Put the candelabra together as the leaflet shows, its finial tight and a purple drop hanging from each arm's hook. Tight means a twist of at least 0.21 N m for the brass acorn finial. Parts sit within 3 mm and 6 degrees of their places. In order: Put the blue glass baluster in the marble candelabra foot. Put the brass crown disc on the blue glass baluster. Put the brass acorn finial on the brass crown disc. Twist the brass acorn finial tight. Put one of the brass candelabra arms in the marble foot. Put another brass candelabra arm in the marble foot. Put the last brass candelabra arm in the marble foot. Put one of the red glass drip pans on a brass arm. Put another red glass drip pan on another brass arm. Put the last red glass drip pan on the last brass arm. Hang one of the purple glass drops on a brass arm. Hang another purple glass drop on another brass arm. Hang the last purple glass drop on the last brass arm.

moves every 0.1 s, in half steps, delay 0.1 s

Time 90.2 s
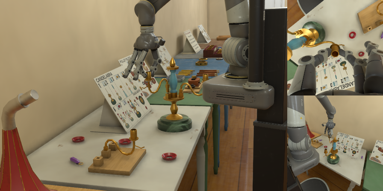C514 R501572647498600498423497437017t500479675i530595677m500518678r470604673e585454624

R500508500
R500508500
R500506500
hold
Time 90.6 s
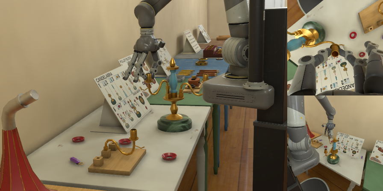C514 R501574647498600498423497437017t500479675i530595677m500518678r470604673e584454624

R500500500
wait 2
R500512500
R500524500
R500524500
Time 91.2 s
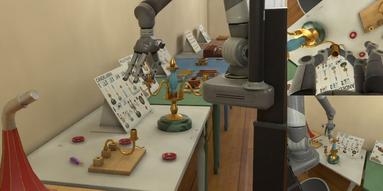C514 R501576647498600499423497436017t500479675i530595677m500518678r470604673e582455623

R499514498502500499500
R498508497502500496500
R496506498504500495500
R496504498
